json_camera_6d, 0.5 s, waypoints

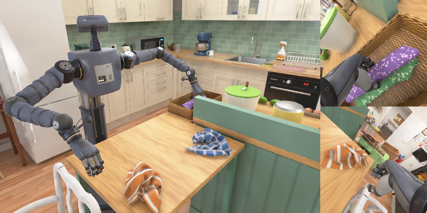R -255 247 841, 16 94 30, 81 5 -59, 29, tips 15 25 124, 21 69 125, 4 69 125, -12 69 122, -28 71 109. L 274 -45 1664, -10 86 50, -66 -43 61, 41, tips 17 -15 125, 21 -71 126, 4 -70 126, -12 -68 122, -27 -65 109. Base. Camera 679, -2 -92 -40
{"right": {"position": [-0.255, 0.247, 0.841], "rotation": [0.569, -0.335, 0.752, 0.807, 0.048, -0.589], "gripper": 0.029, "thumb": [0.015, 0.025, 0.124], "index": [0.021, 0.069, 0.125], "middle": [0.004, 0.069, 0.125], "ring": [-0.012, 0.069, 0.122], "little": [-0.028, 0.071, 0.109]}, "left": {"position": [0.274, -0.045, 1.664], "rotation": [-0.742, 0.276, -0.611, -0.664, -0.432, 0.610], "gripper": 0.041, "thumb": [0.017, -0.015, 0.125], "index": [0.021, -0.071, 0.126], "middle": [0.004, -0.070, 0.126], "ring": [-0.012, -0.068, 0.122], "little": [-0.027, -0.065, 0.109]}, "base": [0.000, 0.000, 0.000]}

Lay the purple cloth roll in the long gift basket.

{"right": {"position": [-0.256, 0.247, 0.841], "rotation": [0.569, -0.336, 0.750, 0.806, 0.048, -0.590], "gripper": 0.028, "thumb": [0.015, 0.025, 0.124], "index": [0.021, 0.069, 0.125], "middle": [0.004, 0.069, 0.125], "ring": [-0.012, 0.068, 0.122], "little": [-0.028, 0.071, 0.109]}, "left": {"position": [0.301, -0.019, 1.648], "rotation": [-0.741, 0.278, -0.611, -0.669, -0.368, 0.646], "gripper": 0.026, "thumb": [0.017, -0.034, 0.122], "index": [0.021, -0.060, 0.124], "middle": [0.004, -0.064, 0.125], "ring": [-0.013, -0.065, 0.121], "little": [-0.027, -0.065, 0.109]}, "base": [0.000, 0.000, 0.001]}
